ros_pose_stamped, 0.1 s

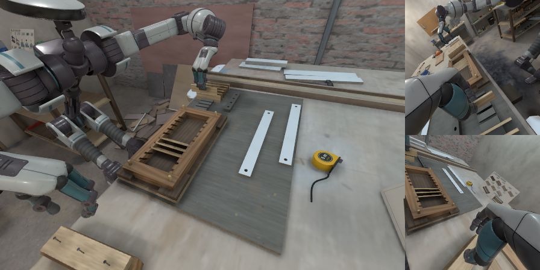R 655 -438 184, 0 0 -100, 86 51 0, 53, tips 21 21 153, 30 94 155, 6 95 155. L 617 257 123, 1 3 -100, -2 100 3, 0, tips 22 -48 152, 30 -69 154, 6 -69 155. Base. Camera 1013 -481 525, -38 66 -65, 89 44 -8
right_pose: {position: {x: 0.6549, y: -0.4376, z: 0.1844}, orientation: {x: 0.493, y: 0.870, z: 0.000, w: 0.002}}
right_gripper: {position: 0.0528}
right_thumb: {thumb_x: 0.0212, thumb_y: 0.0213, thumb_z: 0.1530}
right_index: {index_x: 0.0301, index_y: 0.0943, index_z: 0.1550}
right_middle: {middle_x: 0.0055, middle_y: 0.0947, middle_z: 0.1546}
left_pose: {position: {x: 0.6166, y: 0.2567, z: 0.1233}, orientation: {x: -0.007, y: 1.000, z: 0.013, w: 0.004}}
left_gripper: {position: 0.0003}
left_thumb: {thumb_x: 0.0216, thumb_y: -0.0483, thumb_z: 0.1522}
left_index: {index_x: 0.0296, index_y: -0.0688, index_z: 0.1542}
left_middle: {middle_x: 0.0063, middle_y: -0.0693, middle_z: 0.1546}
base: {forward: 0.0000, left: 0.0000, turn_left: 0.000}

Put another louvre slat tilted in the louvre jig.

right_pose: {position: {x: 0.6557, y: -0.4376, z: 0.1839}, orientation: {x: 0.493, y: 0.870, z: 0.000, w: 0.002}}
right_gripper: {position: 0.0530}
right_thumb: {thumb_x: 0.0213, thumb_y: 0.0212, thumb_z: 0.1530}
right_index: {index_x: 0.0301, index_y: 0.0941, index_z: 0.1550}
left_pose: {position: {x: 0.6213, y: 0.2048, z: 0.1352}, orientation: {x: -0.004, y: 0.999, z: 0.052, w: 0.005}}
left_gripper: {position: 0.0006}
left_thumb: {thumb_x: 0.0236, thumb_y: -0.0686, thumb_z: 0.1441}
left_index: {index_x: 0.0291, index_y: -0.0553, index_z: 0.1486}
left_middle: {middle_x: 0.0066, middle_y: -0.0615, middle_z: 0.1509}
base: {forward: -0.0001, left: -0.0001, turn_left: 0.000}
